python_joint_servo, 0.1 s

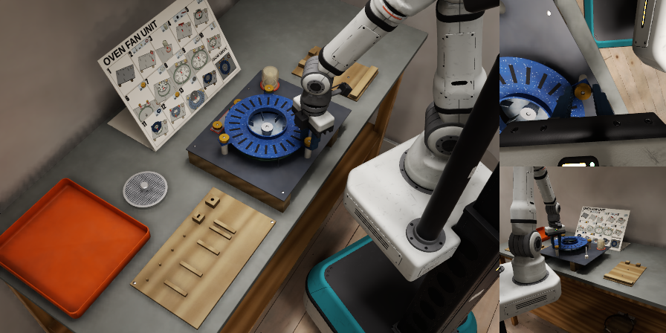R joints -45 9 141 0 30 134, 285 227 129, 0 0 -100, -100 -2 0, 31. Torso joints 493. Base. Camera -402 826 1170, 52 -32 -79, -52 -85 0
arm.servo_j([-0.790, 0.155, 2.456, -0.003, 0.529, 2.343])
arm.gripper.move(0.031)
torso.move(0.493)
base.move(0.000, 0.000, 0.000)

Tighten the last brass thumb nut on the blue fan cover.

arm.servo_j([-0.789, 0.154, 2.457, -0.002, 0.528, 1.840])
base.move(0.000, 0.000, 0.001)
